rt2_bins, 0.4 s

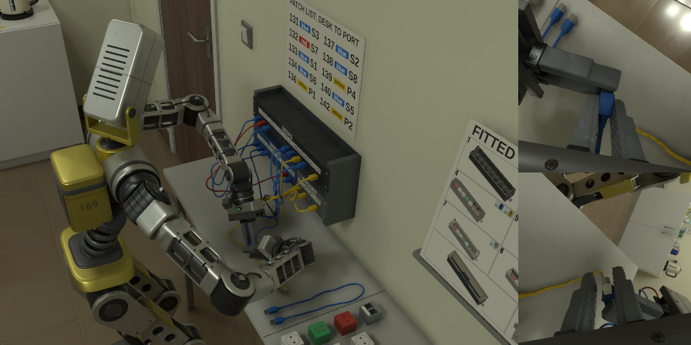R 333 -202 80, -35 80 -49, -57 23 79, 19. L 351 -179 92, -7 -59 -81, -40 76 -52, 14. Base. Camera -209 -1341 1245, 37 73 -57, 89 -45 0

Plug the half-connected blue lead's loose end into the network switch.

0 130 112 135 128 128 128 211 128 128 128 128 128 128 255 128 128 128
